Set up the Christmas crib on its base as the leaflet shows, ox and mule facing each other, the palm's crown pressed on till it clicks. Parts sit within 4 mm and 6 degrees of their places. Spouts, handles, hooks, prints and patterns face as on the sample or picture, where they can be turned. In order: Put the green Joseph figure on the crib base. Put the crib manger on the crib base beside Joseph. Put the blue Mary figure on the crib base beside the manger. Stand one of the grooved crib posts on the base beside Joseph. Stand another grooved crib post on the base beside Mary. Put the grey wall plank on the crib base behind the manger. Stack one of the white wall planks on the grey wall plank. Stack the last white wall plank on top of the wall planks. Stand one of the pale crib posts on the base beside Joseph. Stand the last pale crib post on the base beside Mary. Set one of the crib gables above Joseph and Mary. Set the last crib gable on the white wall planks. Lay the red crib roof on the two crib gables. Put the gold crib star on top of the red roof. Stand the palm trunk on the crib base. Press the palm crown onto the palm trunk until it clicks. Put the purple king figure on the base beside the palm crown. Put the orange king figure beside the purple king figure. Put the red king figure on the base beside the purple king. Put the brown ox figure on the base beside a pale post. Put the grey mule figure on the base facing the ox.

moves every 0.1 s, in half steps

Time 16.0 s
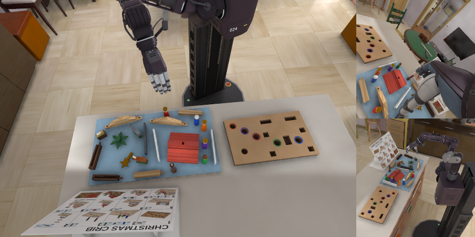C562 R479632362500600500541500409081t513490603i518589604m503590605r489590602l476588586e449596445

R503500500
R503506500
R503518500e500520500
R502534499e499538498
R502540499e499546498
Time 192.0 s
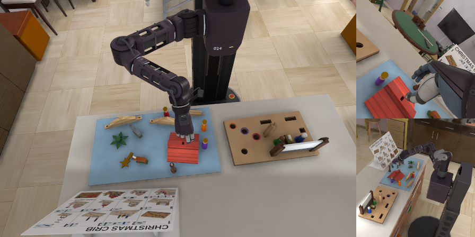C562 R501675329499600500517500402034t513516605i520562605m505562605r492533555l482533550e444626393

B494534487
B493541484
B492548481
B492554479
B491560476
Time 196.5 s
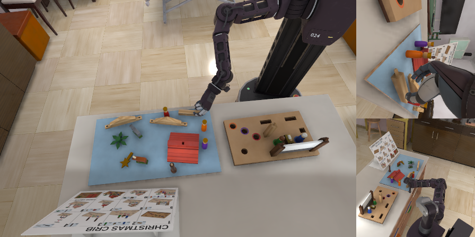C562 R510700372430571506491500400034t513516605i520562605m505562605r492533555l482533550e544639453

R503508500
hold
hold
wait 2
R501514502500502500500
R500530500
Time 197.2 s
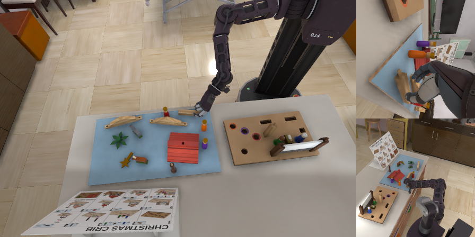C562 R510704372430571507490500400034t513516605i520562605m505562605r492533555l482533550e544640452

R500536500
R501528502
R503514500
hold
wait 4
R501496502
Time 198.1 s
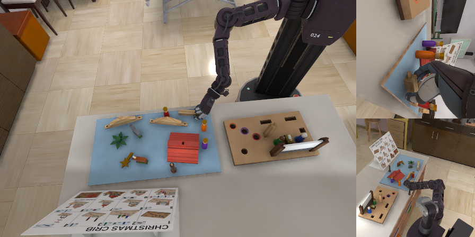C562 R510709372430571507490500401034t513516605i520562605m505562605r492533555l482533550e545642450

hold
hold
hold
Rt500505500i500495500m500495500
hold
Rt500505500i500495500m500495500
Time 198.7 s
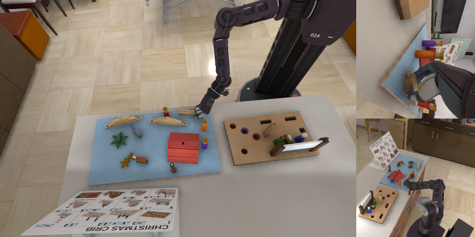C562 R510708372430571507490500401026t513520605i520558605m505558605r492533555l482533550e545642450

Rt500505500i500494500m500495500
Rt500505500i500495500m500495500
Ri500494500m500494500
Rt500501499i500498499m500499499
Rt501509497i499495498m500496498l501500499
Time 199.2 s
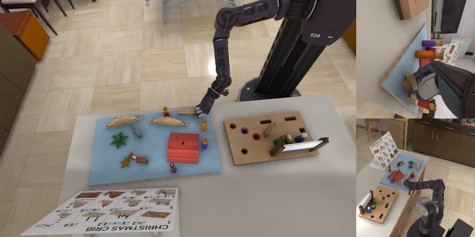C562 R510708372430571507490500401020t513522605i520553606m505554606r492533555l482533550e545642450

Rt502518494i499493497m500494496r500500498l501500498
Rt502523492i498490497m500491496
R503484500t502521493r500500497l500500498
R503458500l500500498
R509430498i499489496r500500498
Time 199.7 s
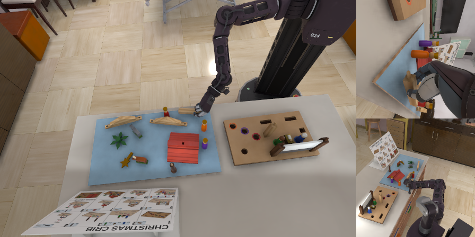C562 R510703372430571507490500400017t513524604i520553605m506554605r492533552l482533547e544641451

R519406495501500494500r500500498l501500498
R539404491499498486500
R563416485497496474500i498490497r500500498l500501498e500466513
R582438480496496467500e501470502
R594460476497496464500e502478490
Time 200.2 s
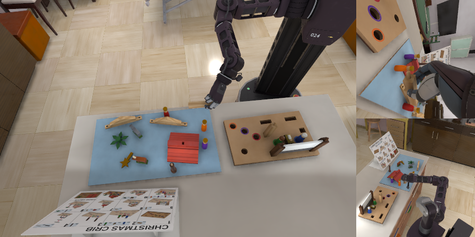C562 R522684369442581505492500400017t513524604i520553605m506554605r492533550l482534545e544633455

R598478475497494461500r500501498l500501498
R598488475497494461500
R599492477499496460500
R598494475499496460500
R598494475499494460500r500501499
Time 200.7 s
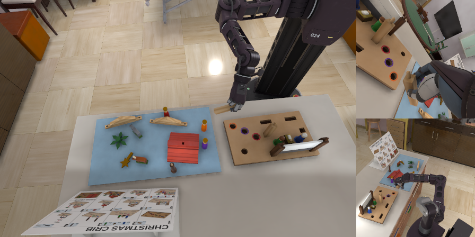C562 R549681363473596501497501400017t513524604i520553605m506554605r492534548l482535543e545630450

R596492476497494461500e506492475
R598492475499494460500e507490471
R596494476500494462500
R596494476500494462500r499501500
R596494476499496460500
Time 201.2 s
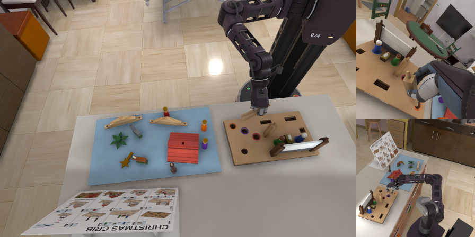C562 R577680356511599501503501400017t513524604i520553605m506554605r492535547l482535543e547629443

R598494475500496459500
R598496475501494460500
R595496475500494462500e514510460
R595496475500494462500e517508458
R596498476501496460500
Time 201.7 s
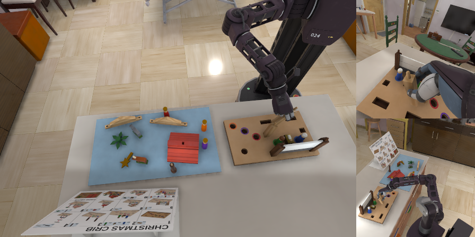C562 R603679350545589504508500400017t513524604i520553605m506554605r491535547l482535543e551632432

R598500475503496462500
R595504478503494462500
R588512478502494465500
R569524483501498473500
R544536490500498484500
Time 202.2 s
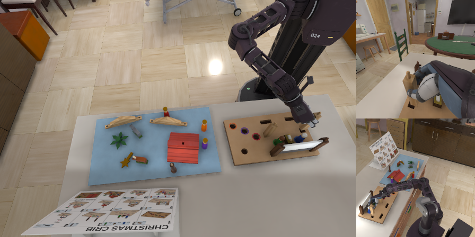C562 R625682345568572508511501401017t513524604i520553605m506554605r491535547l482535543e557641421

R519532498499500493500
R506516501
hold
R501500502500500500500
hold
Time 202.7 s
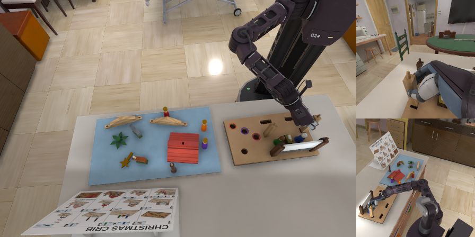C562 R627685345570571508511500401017t513524604i520553605m506554605r491535547l482535543e558644420

Rt503520493r500501500
Rl501499502
hold
Ri498489496
Rl501498501
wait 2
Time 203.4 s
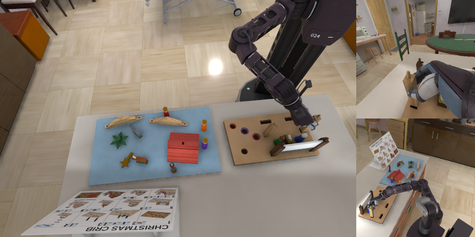C562 R626685345570571508511500401017t513524604i520553605m506554605r491536548l483532545e558644420

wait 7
R504500502
hold
hold
hold
R501500502
R500502503500500497500
R500506503502500496500
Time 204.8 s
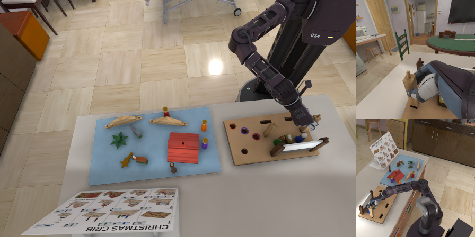C562 R627686345570571508511500401017t513524604i520553605m506554605r491536548l483532545e558645421

R501510502
R503512500
R503510500
R501510502
R503510503
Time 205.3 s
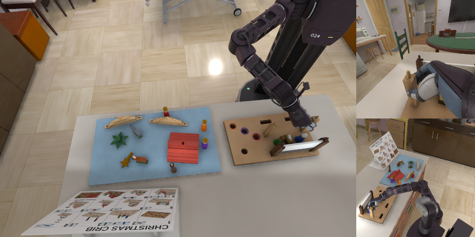C562 R626688345571569509511501401017t513524604i520553605m506554605r491536548l483532545e558647421

R501510502
R503512500
R503498500
hold
hold
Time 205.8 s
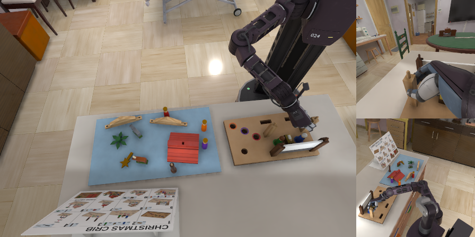C562 R626689345571570509512501401017t514524604i520553605m506553605r491536548l483532545e558647420

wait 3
R501498502t500507498i500497499m499498499r500498508l500501505
R503502503t502524491i498488496m499490496r500498506l500501504
R503506503t504538480i497480492m499482491r500499503l500501501
R503510503t506542475i496477490m499479489r500500498l500500498
R501514502
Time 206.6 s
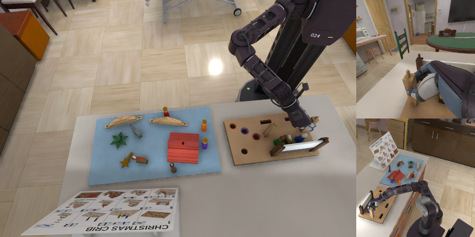C562 R626689345571569509511501401016t515525604i521553605m508553604r491534552l482533547e558648421

R501516502r500500498l500500498
R501518502r500500498l501501498
R504518502r500500498
R504520502
R504520502t502541475i490477489r500501498l500500498
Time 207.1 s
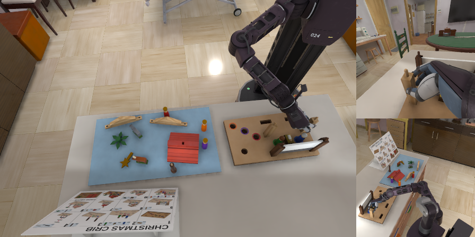C562 R626692345571569508511500401015t517525604i526553605m504553604r492534549l483534545e558650421

R504520502
R502500499500500500500
R506500501503500500500
Rt503541475i494477489r500501499l500501500
hold
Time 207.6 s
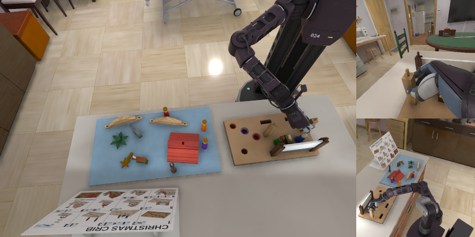C562 R626691345572569508511500401015t517526604i522554606m503553604r492535548l482534543e558650421

hold
hold
R503500500500500500500
hold
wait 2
Rt502538479i495479491m501481490l500501500
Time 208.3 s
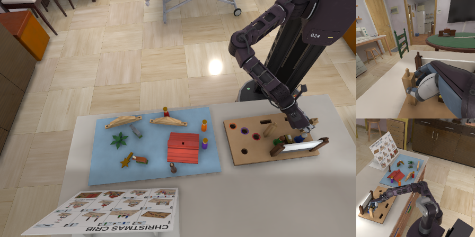C562 R626691345572569508511500401015t517526604i522554606m503553604r492536547l482534543e558650421

Rt500519493i498490497m501491496
Rt500499500i501500500m499500500l500499500
Rt499498500i501503500m498503500l500499500
Rt499496500i500505500m499505501
Rt498491500i500508500m500511501r500500501l501499502
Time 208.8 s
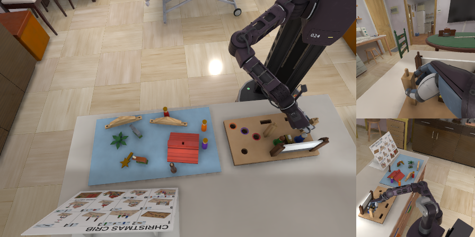C562 R626691345572569508511500401023t517522604i522558606m503556605r492536547l481534543e558650421

Rt496491500i499506500m501510501r500498505l501499504
R501498502t497495500m502504500r500499504
Rt497499500
R503482503i499500500r500498503l500500501
R505460503501500502500t499501500r500498503l500500501
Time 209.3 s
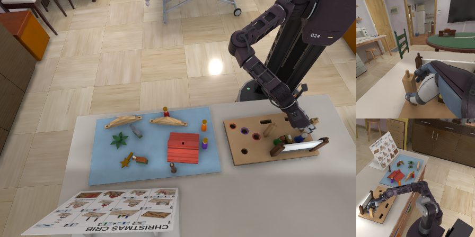C562 R626689345572569508511500401035t513516604i520563606m505562605r492534552l482533547e558649421

R497438505l500500501
R485422507499500506500r500500502l500500501
R456432512499502511500l500500501
R426458516498504520500l500500501
R407484521499506524500r500501501l500500501e472472548
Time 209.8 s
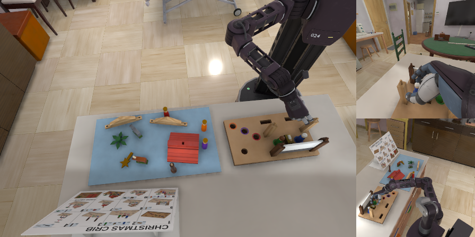C562 R614675347564576506509501400034t513516604i520563606m505562605r492533555l482533549e554640426

R401494523500506526500l500500501e475476548
R401500523499506527500e477482552
R402502522499506527500l501500501e481490546
R399502522500508526500e484490544
R399500522500508526500
